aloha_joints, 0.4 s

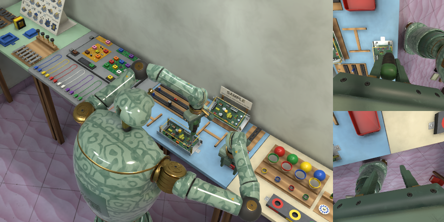R joints 77 77 -60 128 -132 122 -173, 384 -340 170, 1 0 -100, 0 -100 0, 58. L joints 122 -5 -103 81 143 -95 5, 443 -92 218, 0 -1 -100, -97 25 -1, 29. Torso joints 278. Base. Camera -539 -695 1602, 52 41 -75, 64 -77 2
[2.122, -0.084, -1.794, 1.410, 2.488, -1.662, 0.095, 0.26, 1.338, 1.337, -1.042, 2.228, -2.304, 2.137, -3.014, 0.52, 0.278, 0.000, 0.000, 0.000]

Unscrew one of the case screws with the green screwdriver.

[2.236, -0.119, -1.938, 1.419, 2.589, -1.512, 0.896, 0.17, 1.336, 1.335, -1.043, 2.226, -2.305, 2.134, -3.014, 0.52, 0.279, 0.000, 0.000, 0.000]
